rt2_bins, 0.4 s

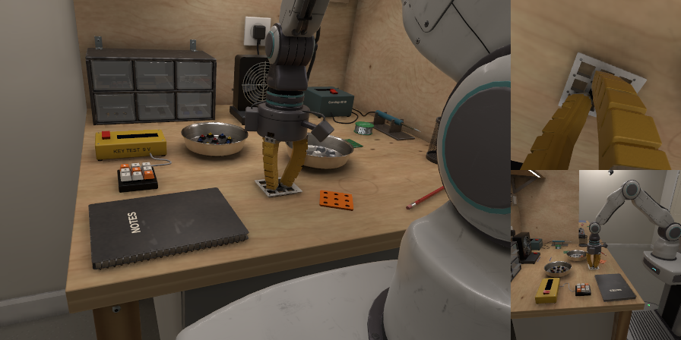R 498 -42 12, -2 0 -100, 64 -77 -2, 10. Camera -53 231 316, 84 -35 -42, -35 -93 7

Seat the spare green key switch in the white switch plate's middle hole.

0 128 128 130 128 128 128 184
